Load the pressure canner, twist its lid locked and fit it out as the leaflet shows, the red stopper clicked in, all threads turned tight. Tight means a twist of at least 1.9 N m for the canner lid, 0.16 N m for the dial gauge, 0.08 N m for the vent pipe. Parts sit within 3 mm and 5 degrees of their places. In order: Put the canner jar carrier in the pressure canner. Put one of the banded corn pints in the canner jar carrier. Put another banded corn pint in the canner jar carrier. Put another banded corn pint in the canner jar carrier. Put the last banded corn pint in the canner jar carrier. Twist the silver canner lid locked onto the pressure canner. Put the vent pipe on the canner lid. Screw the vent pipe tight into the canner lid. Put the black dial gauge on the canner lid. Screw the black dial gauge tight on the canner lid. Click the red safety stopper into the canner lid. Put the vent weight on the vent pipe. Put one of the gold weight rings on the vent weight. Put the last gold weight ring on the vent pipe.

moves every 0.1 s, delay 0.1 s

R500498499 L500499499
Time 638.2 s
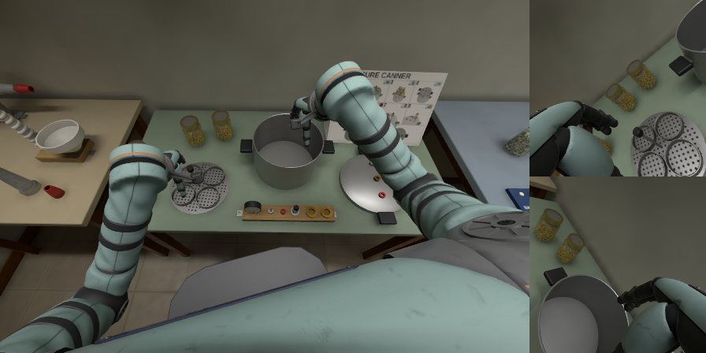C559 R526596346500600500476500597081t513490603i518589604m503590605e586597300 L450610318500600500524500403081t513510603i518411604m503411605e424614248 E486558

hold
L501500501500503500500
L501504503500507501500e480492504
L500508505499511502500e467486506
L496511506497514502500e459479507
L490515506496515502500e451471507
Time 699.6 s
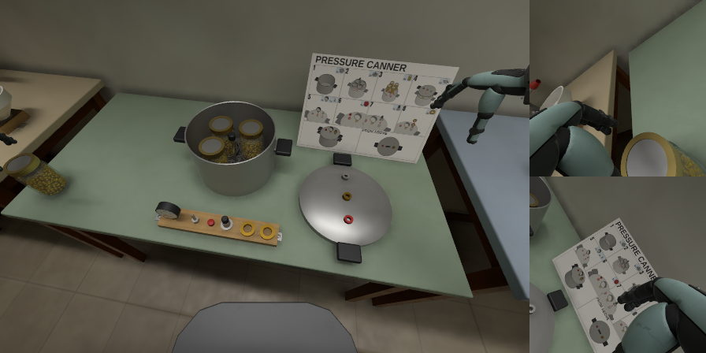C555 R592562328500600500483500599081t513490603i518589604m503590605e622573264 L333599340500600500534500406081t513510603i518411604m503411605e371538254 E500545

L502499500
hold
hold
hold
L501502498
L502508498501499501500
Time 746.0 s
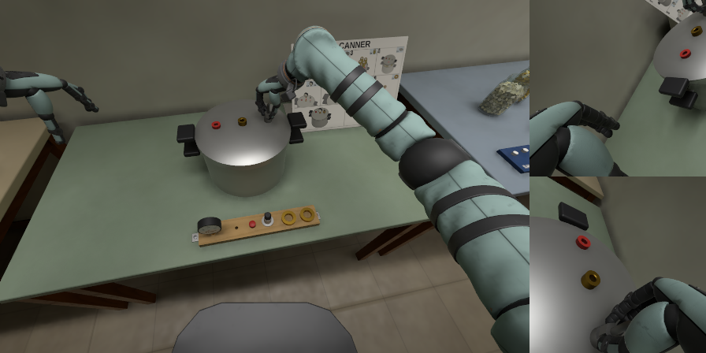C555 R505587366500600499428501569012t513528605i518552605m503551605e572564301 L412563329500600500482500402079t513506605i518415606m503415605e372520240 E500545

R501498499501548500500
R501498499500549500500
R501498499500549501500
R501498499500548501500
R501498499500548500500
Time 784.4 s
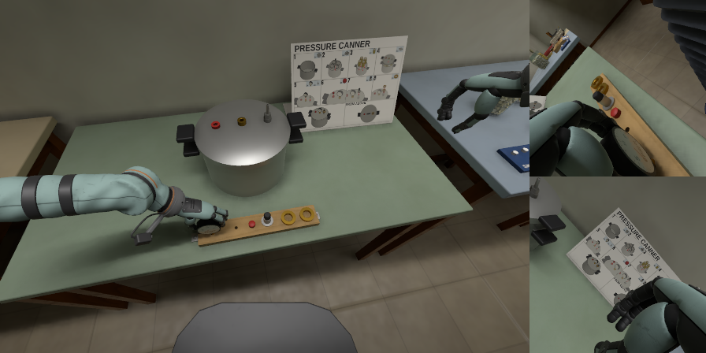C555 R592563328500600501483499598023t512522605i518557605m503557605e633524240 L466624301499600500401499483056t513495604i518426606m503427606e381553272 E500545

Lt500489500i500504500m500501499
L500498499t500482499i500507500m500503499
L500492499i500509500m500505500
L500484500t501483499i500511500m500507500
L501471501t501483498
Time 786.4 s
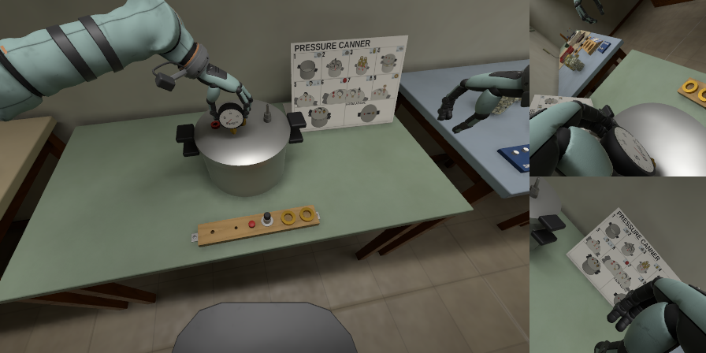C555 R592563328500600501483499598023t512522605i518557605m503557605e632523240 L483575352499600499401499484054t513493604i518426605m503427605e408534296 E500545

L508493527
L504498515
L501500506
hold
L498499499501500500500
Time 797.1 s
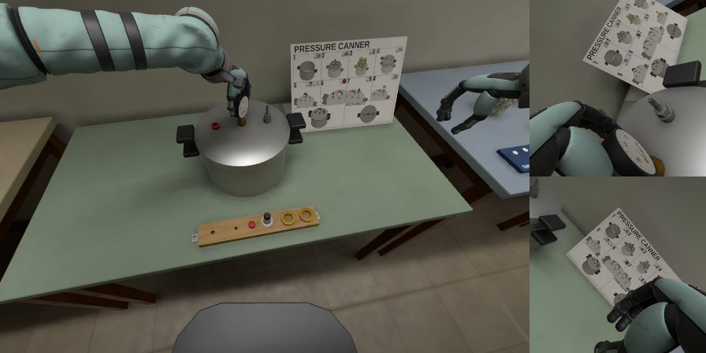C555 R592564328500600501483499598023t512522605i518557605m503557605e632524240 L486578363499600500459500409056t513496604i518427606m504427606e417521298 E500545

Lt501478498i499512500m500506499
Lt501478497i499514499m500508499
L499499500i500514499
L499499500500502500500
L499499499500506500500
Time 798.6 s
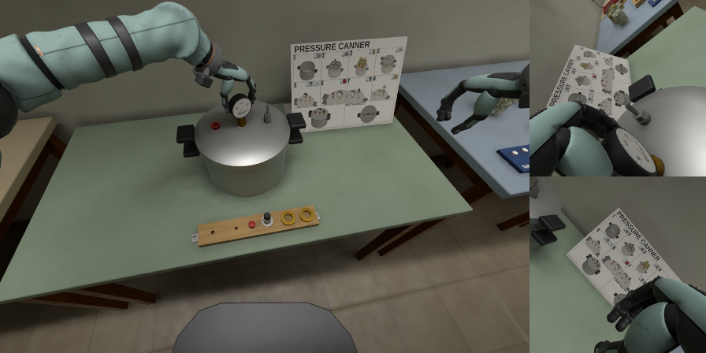C555 R592564328500600501483499598023t512522605i518557605m503557605e633524240 L486578363499600500416500446054t513494604i518427606m503427605e415532299 E500545

L499499499500517500500
L499498498501518500500
L500499498501518500500t498479498
L499499498500517500500
L499499498500517500500
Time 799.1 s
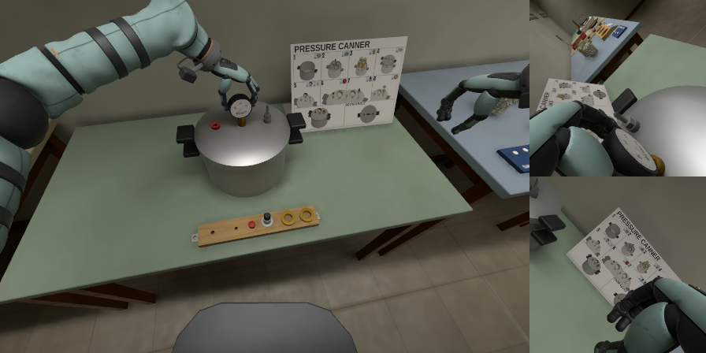C555 R592564328500600501483499598023t512522605i518557605m503557605e632524240 L486578363500600501403500477054t515494605i517427605m503427605e419538301 E500545

L499499498500517500500t496479497m502507499
L499499498500513500500
L499499498500508500500
L499499498500505500500t493479497
hold
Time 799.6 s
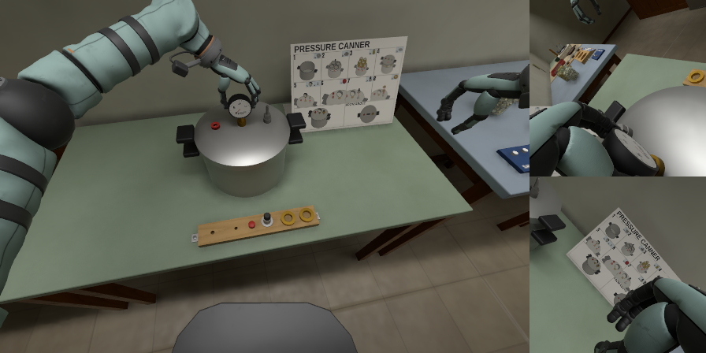C555 R592564328500600501483499598023t512522605i518557605m503557605e632524240 L486578363500600501400500498054t517493605i516426605m503427605e425540303 E500545

hold
R494499497500499500500t500498500i500502500m500502500 Lt493484499i501511500m501505500
R488501496500497500500t500495500i500505500m500505500 Lt497495500i501504500m500502500
R476509494500493500500 Lt500501500i500499500m500499500
R465518491500489500500 Lt500501500i500499500m500499500
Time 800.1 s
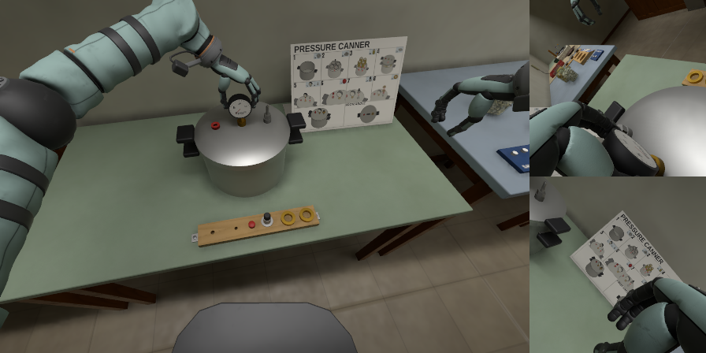C555 R588565327500600501479499598028t512519605i518560605m503560605e632524241 L487578363500600501400500499055t517494605i516426605m503427605e425540303 E500545

R459522490500487500500 Lt500501500i500498500m500498500
R456524489500487500500 Lt500502500i500498500m500497500
R455525489500487501500 Lt499506500i500494500m500494500
R455525489500487501500 L499497498t497510500i501491500m500491500
R456525489500487500500 L499490498t497508500i502493500
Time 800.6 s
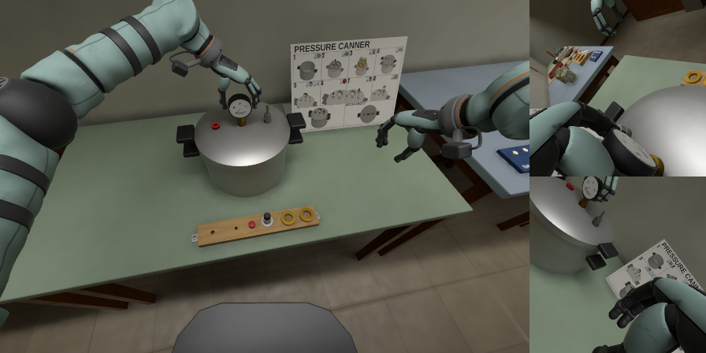C555 R565579322500600500456500590033t512517605i518562605m503562605e632536251 L486578363500600501400500500065t517499605i516420605m503422605e426540303 E500545

R456524489500486500500 L497482498500499500500t497504500i502498500
R456524489500486500500 L491469495500495500500e492481498
R456525488500487500500 L484460491500492500500e481476493
R455524488500487501500 L475466486500487500500e469479487
R455524489500487501500 L467476483500483500500
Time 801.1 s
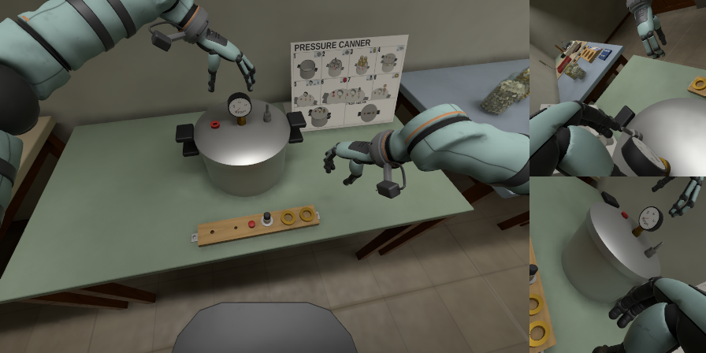C555 R541593316500600500435500576033t512517605i518562605m503562605e625554267 L482563360500600501400500491076t513505605i518416605m503416605e420532301 E500545

R456525489500487500500 L464487482500482500500
R456525489500486500500 L464495482499482499500t499500500
R456524489500487500500 L465498483499482499500
R456525489500487500500 L466499483500482500500
R457525489501487501500 L466499483500481500500
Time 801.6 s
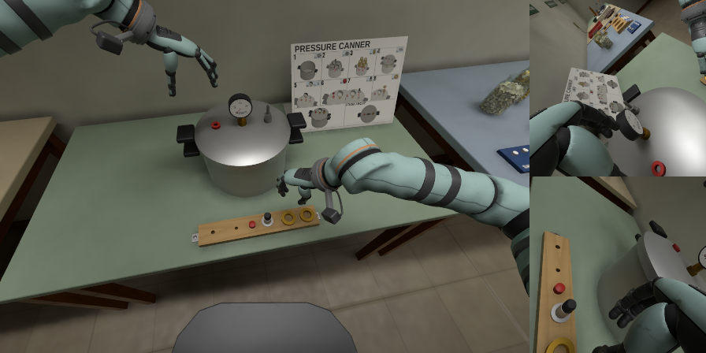C555 R516608311500600500417500556033t512517605i518562605m503562605e609571280 L463560352500600501410500457076t513505605i518416605m503416605e398526288 E500545

R458524489501487501500 L466499482499481500500
R459524489500487501500 L466499482499482500500
R464522491500489500500 L466499483499482501500
R477518494500493500500 L467499483499482501500
R490514496500497501500 L467499483500482500500
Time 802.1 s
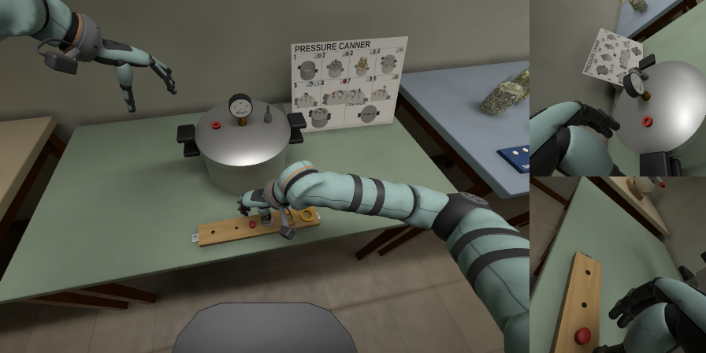C555 R495622306500600500407500536033t512517605i518562605m503562605e590584287 L443560343499600500431500427076t513505605i518416605m503416605e383523271 E500545

R498507498500499501500 L467499482500482500500
L467498482500482501500
L467498483500482501500
L467499483499482500500
L468500484499482500500
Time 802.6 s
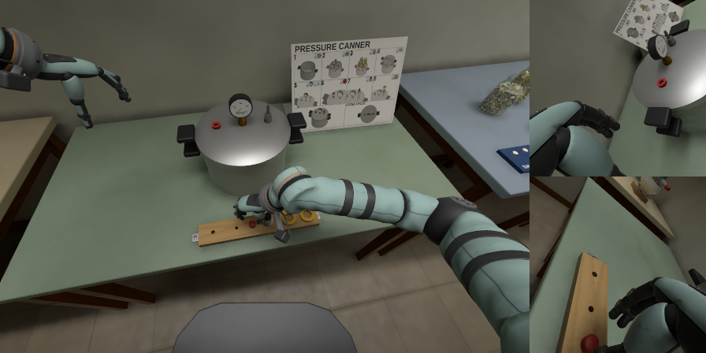C555 R493625306500600500406500534033t512517605i518562605m503562605e588586286 L424560334500600501461500408076t513505605i518416605m503416605e375520252 E500545

L471500485500484501500
L480503489500489501500
L490507493500494500500
L496505497500497500500
L500500499
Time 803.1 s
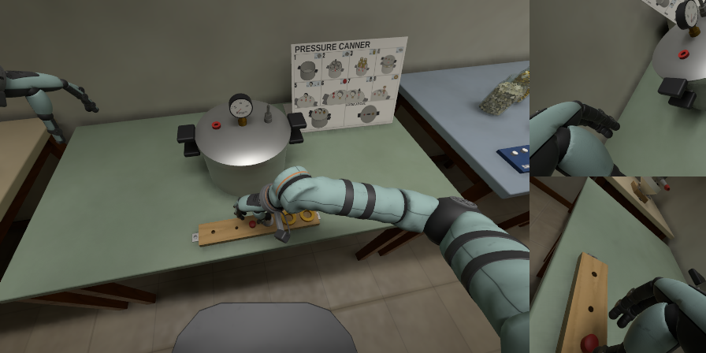C555 R493625306500600500406500534033t512517605i518562605m503562605e588586286 L412563328500600500482500402076t513505605i518416605m503416605e372519241 E500545

hold
hold
R500498499
hold
L503498499
hold
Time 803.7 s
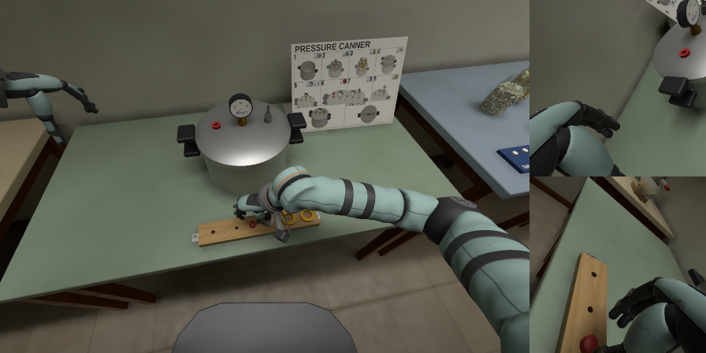C555 R493625306500600500406500534033t512517605i518562605m503562605e588586286 L412563328500600500482500402076t513505605i518416605m503416605e372519240 E500545

hold
hold
R502502499501500500500
R503507499
R503513499
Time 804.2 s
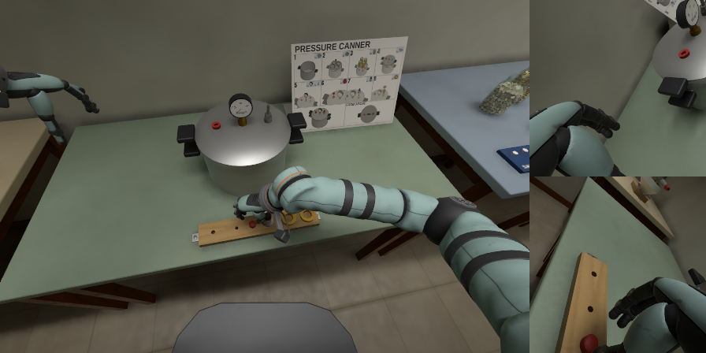C555 R493625306500600500406500534033t512517605i518562605m503562605e588587286 L413563328500600500482500402076t513505605i518416605m503416605e372519241 E500545

R502517499
R501514499
R501508500t500505500i500497500m500498500
R501503499t500508500i500495500m500495500
R501500499i500495500
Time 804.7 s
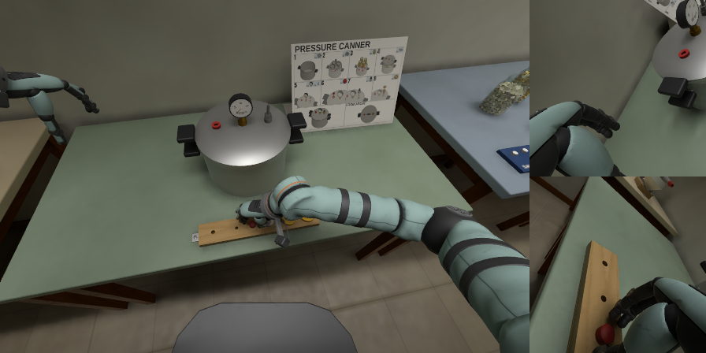C555 R494633306500600500406500534032t512518605i518561605m503562605e588590283 L413563328500600500482500402076t513505605i518416605m503416605e372519241 E500545

Rt500506500i500495500m500495500
Rt500506500i500495500m500495500
Rt500505500i500495500m500495500
Rt500501500i500495500m500495500
Ri500499500m500495500
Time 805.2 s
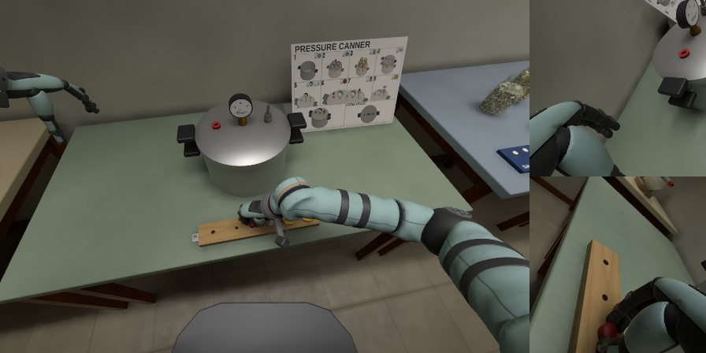C555 R494633306500600500406500534016t512526605i518554606m503554605e588590283 L413563328500600500482500402076t513505605i518416605m503416605e372519241 E500545

Rm500495500
Rt501508498i500496499m500500499
Rt501513497i499493498m501500499
hold
Rm500498499
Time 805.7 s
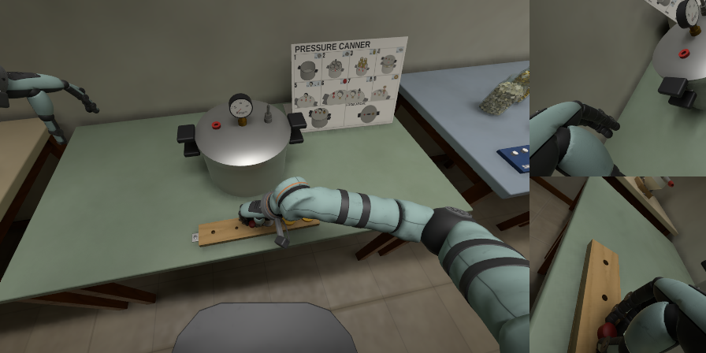C555 R494633306500600500406500534013t512527605i518553606m503551605e588590283 L413563328500600500482500402076t513505605i518416605m503416605e372519241 E500545

Rt501510497i500493498
R502499500
L501498499
hold
hold
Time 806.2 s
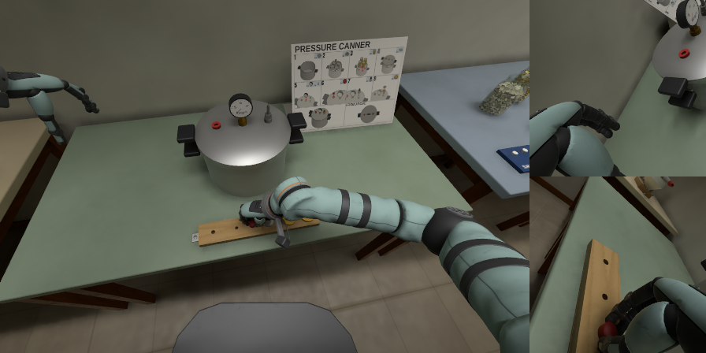C555 R494633306500600500406500534012t512528605i518553606m503551605e588590283 L413563328500600500482500402076t513505605i518416605m503416605e372519241 E500545

R501492499
R501482499e500495505
R500469499
R500458499
R500451501
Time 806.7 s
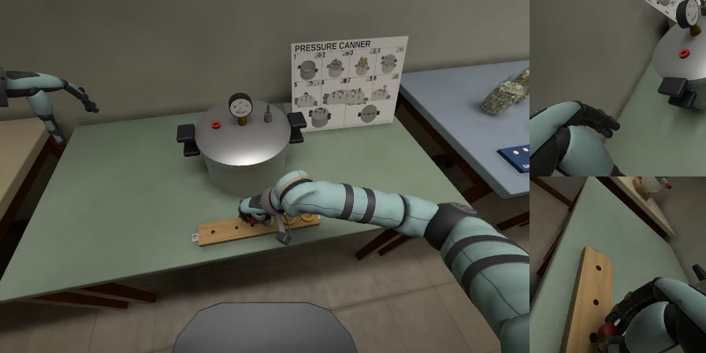C555 R494626306500600500406499535012t512528605i518553606m503551605e588587285 L413563328500600500482500402076t513505605i518416605m503416605e372519240 E500545

R499449504500501500500t502510497i499492497
R497449509500502500500t502512496i499491497m501497499
R494451514500503500500t502510497m501498499
R491455521500504500500t502509497i499493498
R488461528500505500500
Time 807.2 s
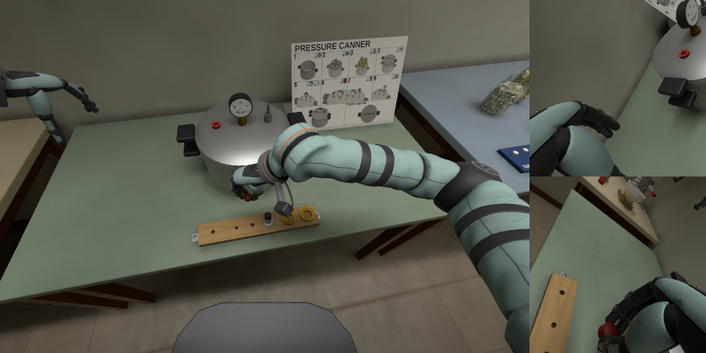C555 R492599311500600501407499537012t512528605i518553606m504551605e586569296 L413563328500600500482500402076t513505605i518416605m503416605e372519240 E500545

R485468535500507500500e476480513
R482475539500508500500t502510497i500492498
R481484542501508500500t502511497
R480491545501508501500t502512496i500490497
R480496546501509501500t502513496i499490497m500497499
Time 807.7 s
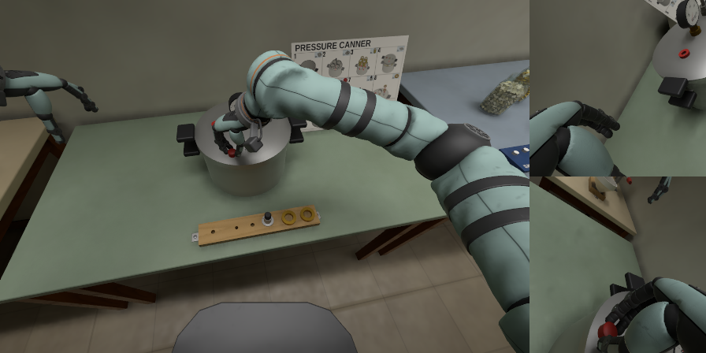C555 R483583331501600500413501549012t513528605i518553606m504551605e573557303 L413563328500600500482500402076t513505605i518416605m503416605e372519240 E500545

R481499546501509500500
R481500544502508500500
R483501539502508501500
R489503528502506501500
R494504516502504500500
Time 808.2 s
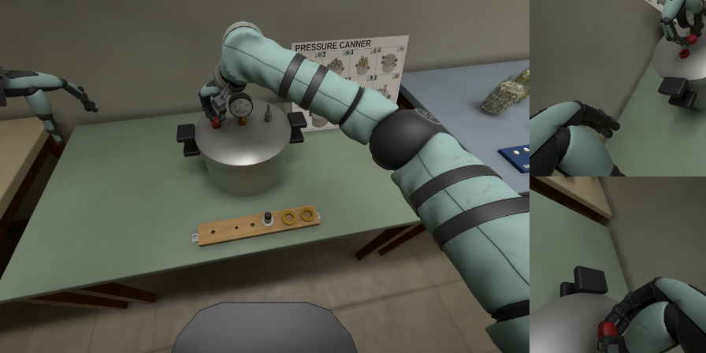C555 R472582355500600499421500562012t513528605i518553606m504551605e553552304 L413563328500600500482500402076t513505605i518416605m503416605e373519240 E500545

R499502506
R501500501t501511497i499491497m500498499
Rt501509498i499492498m500499500
hold
R501499498t502512496i499491497m500498499
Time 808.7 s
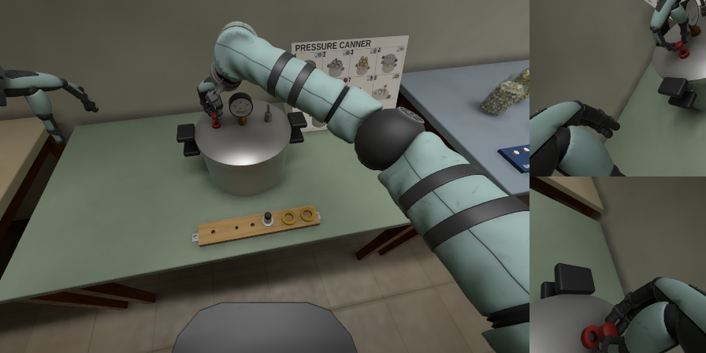C555 R470584360500600501424500565012t512528605i518553606m504551605e548552303 L413563328500600500482500402076t513505605i518416605m503416605e372519240 E500545

R501500498500500503500t503518493i499487495m500495498
R501502498500500505500t503522492i499484494m500494498
R501505498500500504500t503521492
R501507498500500503500
R501508498
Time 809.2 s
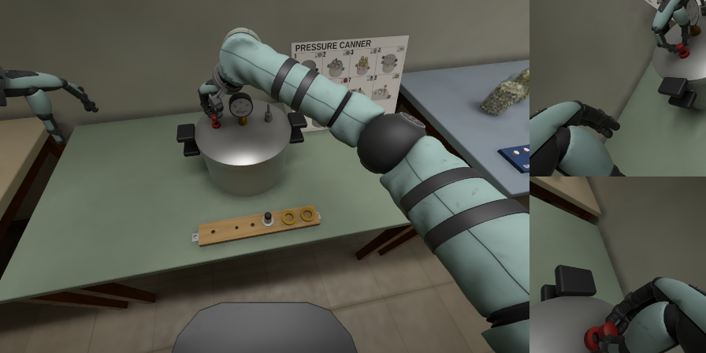C555 R470585360495600501424496565011t512528605i518553606m503551605e550554303 L413563328500600500482500402076t513505605i518416605m503416605e372519240 E500545

R501508498
R501508498t503522491i499483493m501495497
R501508499
R501509499t503525489i499481492m501493497
R501509499t504527487i500480491
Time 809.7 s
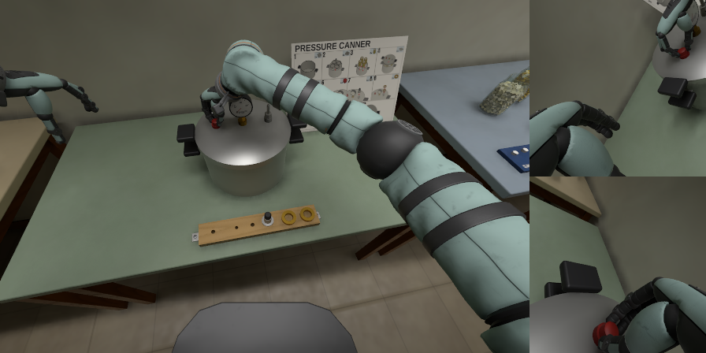C555 R470589360493600501424494565011t512529604i517553605m503550604e551557304 L413563328500600500482500402076t513505605i518416605m503416605e372519241 E500545

Rt504529486m501492497
Ri499480492
hold
hold
R501507500
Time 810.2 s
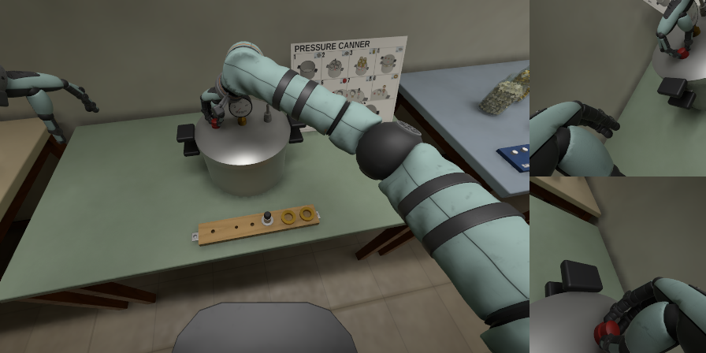C555 R470589360493600502424494565010t511530604i518553605m503552604e550557304 L413563329500600500482500402076t513505605i518416605m503416605e372519241 E500545

R501505501
R501502501
R501499500
R501498501
R502497501
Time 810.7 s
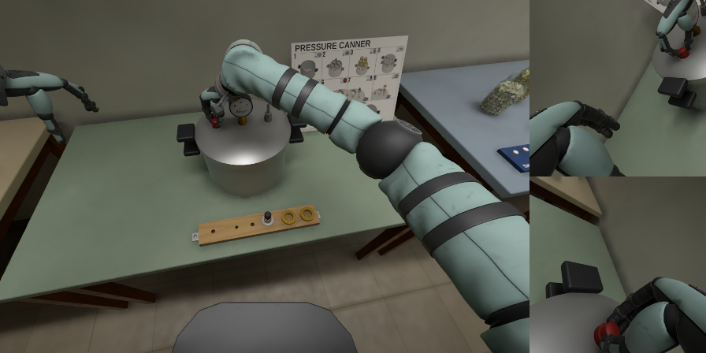C555 R470589360494600501424495564011t511529604i516553605m503552604e551557303 L413563328500600500482500402076t513505605i518416605m503416605e372519241 E500545

R502497500500500500500
hold
hold
R501498499
hold
hold
hold
R501498499
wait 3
Rt503521492i501485495m500493498
R501497500t501506498i500496499m500498499
Rt500499500i500501500m500501500
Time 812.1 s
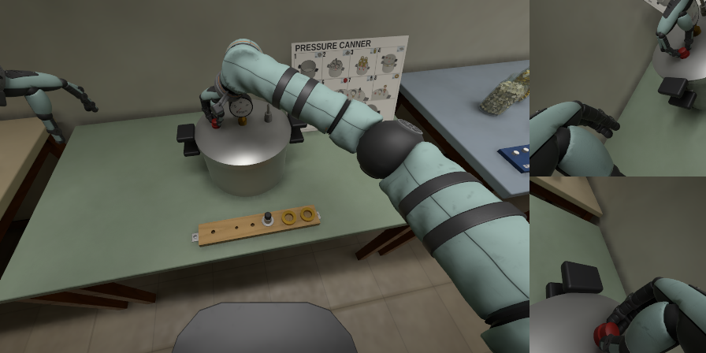C555 R470589359494600501424495564011t511529604i517553606m503551605e551557303 L413563328500600500482500402076t513505605i518416605m503416605e372519240 E500545

Rt500499500i499502500m501502500
Rt500499500i499502500m500503500
R502497499t500499500i499502500m500503500
R502491499t500493499i500505499m500506500
R503484496500499500500t500496499i501501499m500503500
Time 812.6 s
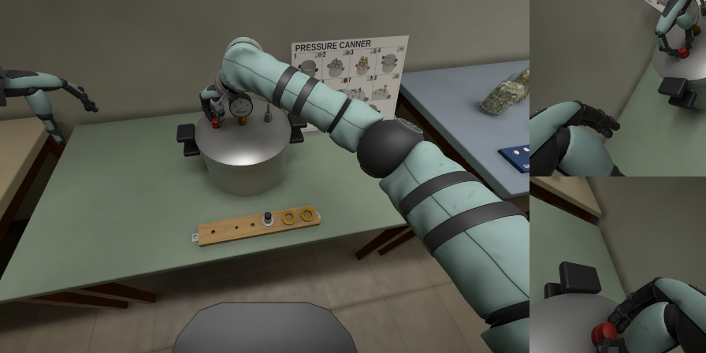C555 R470588359494600501424495564018t511525605i516556606m503555605e551556303 L413563328500600500482500402076t513505605i518416605m503416605e373519240 E500545

R511480484500495499500t501492500i501506500m500507501
R519481471500492499500t501494500i501505500m500506500
R526492463499490499500i501504500m500504500
R530503458499488499500
R531508455499487499500 L501498499
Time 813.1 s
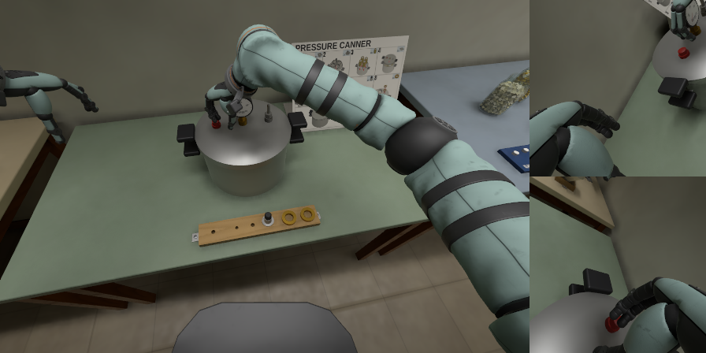C555 R479581347495600500416496554033t512517604i517562605m503562605e563556304 L413563328500600500482500402076t513505605i518416605m503416605e373519240 E500545

R531510455499487498500
R530512456499486498500
R529515457499487498500
R528521459500488498500
R526528462500488498500
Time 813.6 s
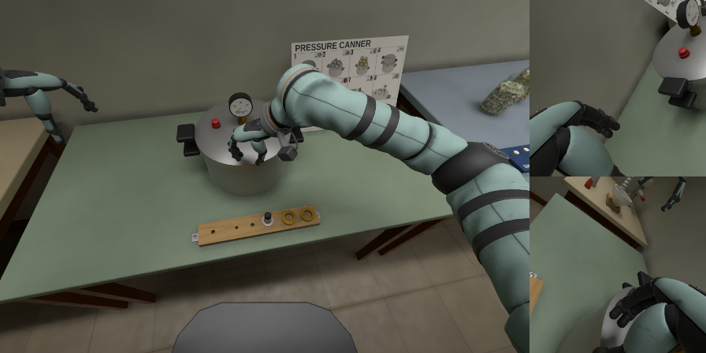C555 R495589323498600501405498532034t512516604i517562605m503562605e584564298 L413563328500600500482500402076t513505605i518416605m503416605e372519240 E500545

R522535468499490499500
R517542474499493499500
R512545482499495499500
R508544489
R504533494500498500500e501524485
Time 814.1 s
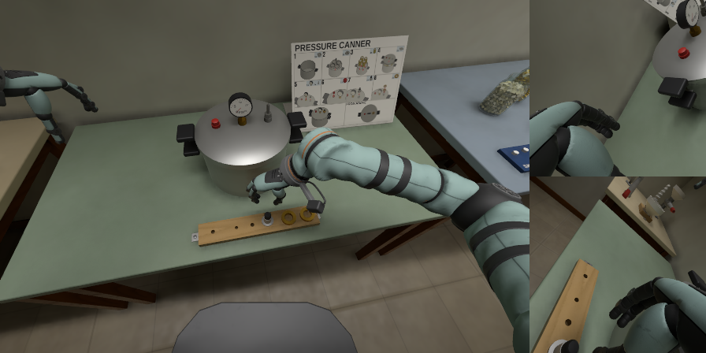C555 R504611310500600500402500519034t512516604i517562605m503562605e596577288 L412562328500600500482500402076t513505605i518416605m503416605e372519240 E500545

R502520497
R501509498
hold
hold
hold
R501503500
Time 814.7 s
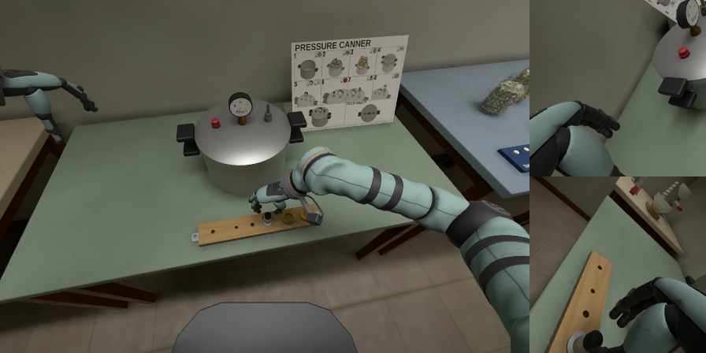C555 R504619308500600500401500517034t512516604i517562605m503562605e596584283 L413562328500600500482500402076t513505605i518416605m503416605e372519240 E500545

R501508500500501500500
R500515499
R500519499
R501516499
R501510499500500500500t500502500i500498500m500498500
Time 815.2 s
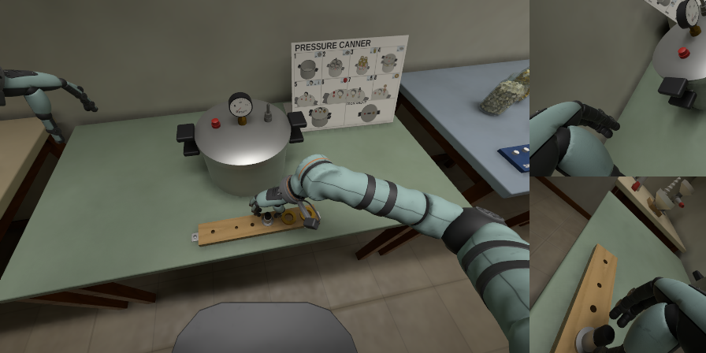C555 R504626309500600500402500518034t512516604i517562605m503562605e596588281 L413562328500600500482500402076t513505605i518416605m503416605e372519240 E500545

R501505500t500508500i500492500m500492500
Rt500512500i500489500m500488500
Rt500509500m500492500
Rt501503499i500498499m500499499
Rt501506498i500497498m500501499
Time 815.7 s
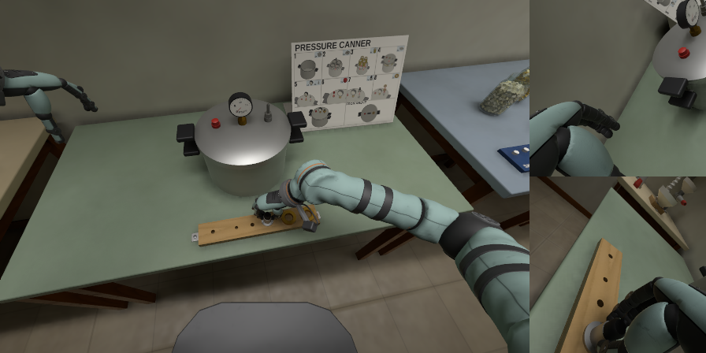C555 R504629309500600500402500518016t512524604i517554606m503553605e595589279 L413562328500600500482500402076t513505605i518416605m503416605e372519240 E500545

Rt502510497i500494498m500500499
hold
Rt501509498i500492498m500498500
R501497499m500498500
R501491499i499491498m500498500
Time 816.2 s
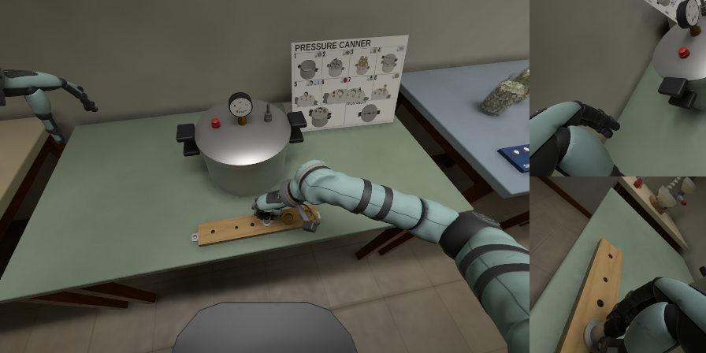C555 R504629309500600500402500518014t513527604i518555605m503553604e595589279 L413562328500600500482500402076t513505605i518416605m503416605e372519240 E500545

R500482499t501509497i499490497m500497499
R501469501500501500500
R501457504
R500451508500503500500e499473518
R500449513500505500500e497471518
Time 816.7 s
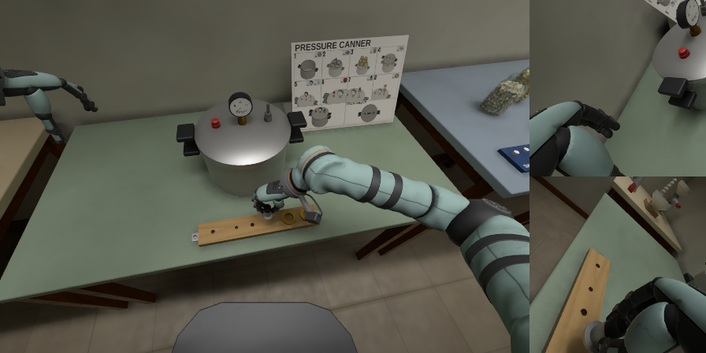C555 R504616310500600500402500519014t512526604i518554605m503551604e596582284 L413562328500600500482500402076t513505605i518416605m503416605e372519240 E500545

R501450519500507500500
R501453524500509500500
R501457530500511500500
R501460534500512500500
R501464538500514500500
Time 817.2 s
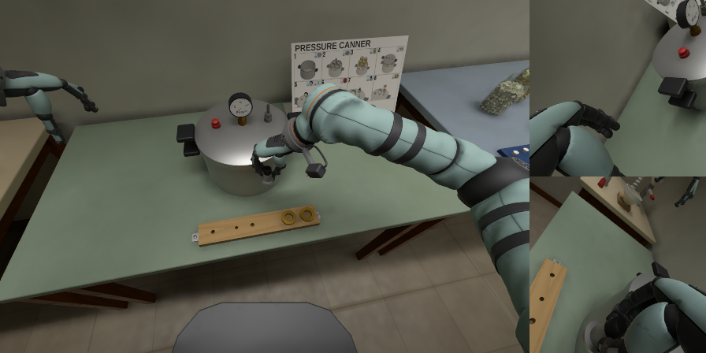C555 R504591322500600500406500534014t512526604i518554605m503551604e594565294 L413563328500600500482500402076t513505605i518416605m503416605e372519240 E500545

R501468541500515501500
R502471542501515500500
R502472543501516500500
R501472544501516500500
R501475543501516500500
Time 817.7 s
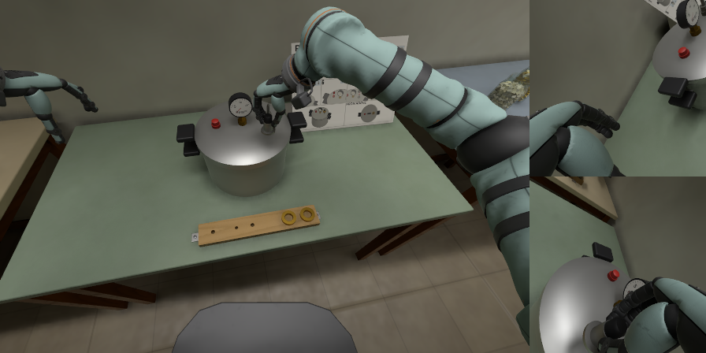C555 R505574345500600499419501559014t512526604i518554605m503551604e586551300 L413563328500600500482500402076t513505605i518416605m503416605e372519240 E500545

R502486541501515500500
R502498536501513500500
R501508522502508500500
R501513508502503500500
R502509500501501500500
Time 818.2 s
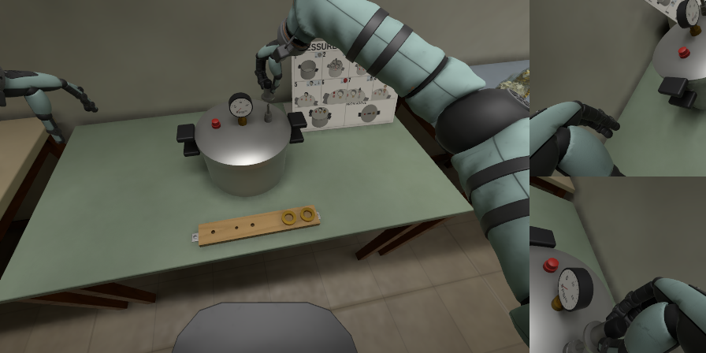C555 R505569365500600499435501576014t512526604i518554605m503551604e576545303 L413563328500600500482500402076t513505605i518416605m503416605e372519240 E500545

hold
hold
hold
R501501499503500500500
R502504498505500501500
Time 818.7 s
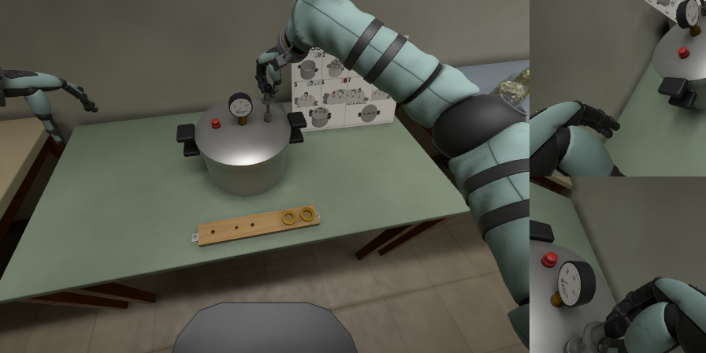C555 R505571366500600500436500577014t512526604i518554605m503551604e576546303 L413563328500600500482500402076t513505605i518416605m503416605e372519240 E500545

R502507498504500501500
R502511498
R501512498
R501512499
R501509499
